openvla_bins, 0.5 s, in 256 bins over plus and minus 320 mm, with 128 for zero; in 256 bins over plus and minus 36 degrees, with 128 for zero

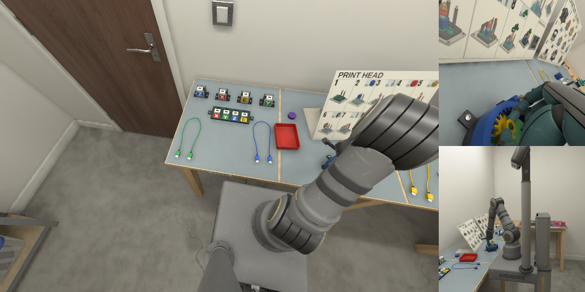R 506 62 696, 7 47 88, 94 -31 10, 5, tips 15 26 90, 16 48 92, 5 38 53. Base. Camera 686, 0 -46 -89

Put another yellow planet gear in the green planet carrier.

128 128 128 128 128 128 32 128 125 129 128 132 129 128 128 128 128 128 128
